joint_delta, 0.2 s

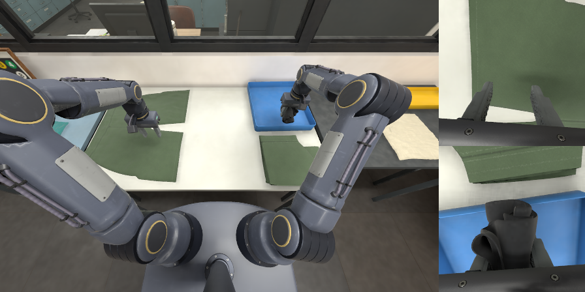R joints 8 44 -6 67 -17 62 -3, 593 -338 892, 6 0 -100, 3 100 0, 36. L joints -5 22 -14 101 -18 55 1, 446 291 923, 0 0 -100, 1 100 0, 50. Torso joints 474. Base. Head 0 58. Camera 42 0 1473, 53 0 -85, 0 -100 0

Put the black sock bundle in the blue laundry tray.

R536542507409508533451499 B500500500 E500500
